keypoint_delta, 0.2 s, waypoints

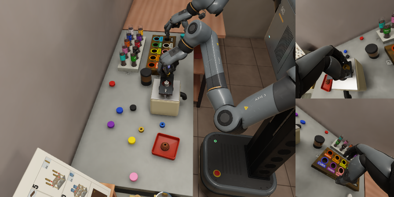R 135 646 967, -1 100 0, -99 -1 16, 73, tips 17 2 123, 28 91 125, 6 91 125, -13 40 67. L 75 662 714, 0 100 0, 97 0 26, 16, tips 16 -31 123, 25 -64 124, 6 -63 124, -14 -43 56. Base. Camera 1642, -2 76 65, 100 2 0

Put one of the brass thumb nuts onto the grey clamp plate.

R499500500505500499496500501t500500500i500501500m500501500r500500500 L497502500489500489515500511t503481494i499507498m500510496r500501501 B500500500
